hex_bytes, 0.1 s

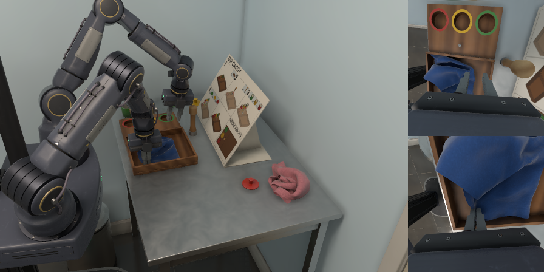R -190 871 1111, 0 100 0, 95 0 31, 2. L -101 784 1284, -18 98 10, 93 14 33, 29. Base. Camera 900, 1 56 83, 100 -2 0

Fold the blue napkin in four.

7F77FE76D800800800F8E8167F07CD7E77A7802752800800800
